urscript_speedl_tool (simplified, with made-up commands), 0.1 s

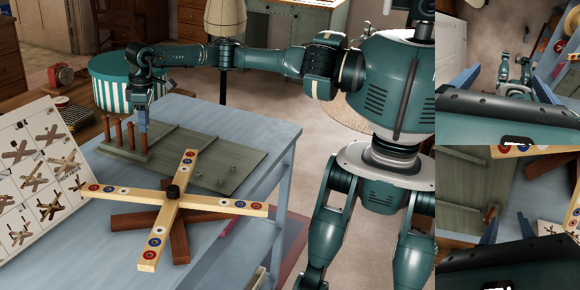R -198 593 1139, -1 100 0, 0 0 -100, 41. L 509 340 720, 0 100 0, -90 0 44, 110. Base. Camera 1604, 1 50 87, 100 -2 0

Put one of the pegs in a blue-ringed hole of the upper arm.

right: speedl(in_tool([-0.026, -0.173, 0.007, 0.00, 0.00, 0.00]), a=5)
right: rq_move(159)
left: speedl(in_tool([0.000, 0.000, 0.000, 0.00, 0.00, 0.00]), a=5)
left: rq_move(0)
set_base([0.000, 0.000, 0.00])
